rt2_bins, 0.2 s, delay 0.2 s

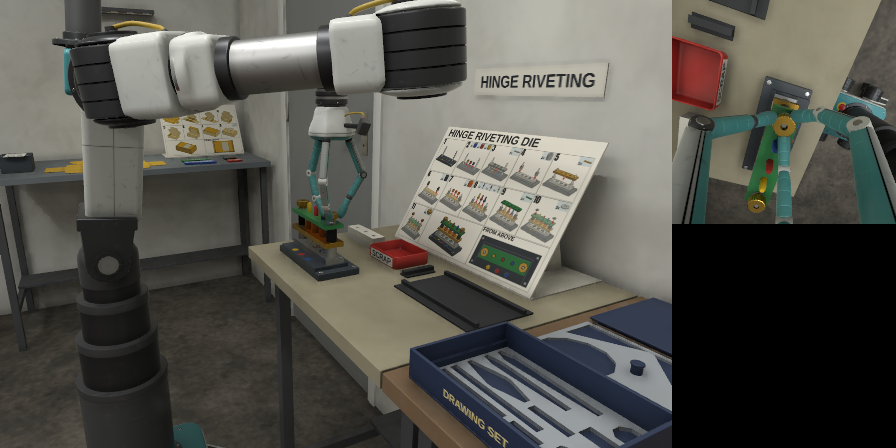R 404 -93 122, 0 0 -100, -98 18 0, 20, tips 0 -15 198, 14 7 199, -15 9 199. Base. Camera 28 -931 356, 40 88 -27, 91 -42 0

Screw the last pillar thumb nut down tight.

0 128 128 128 128 128 44 248 128 128 128 128 128 128 128 128 128 128 128 128
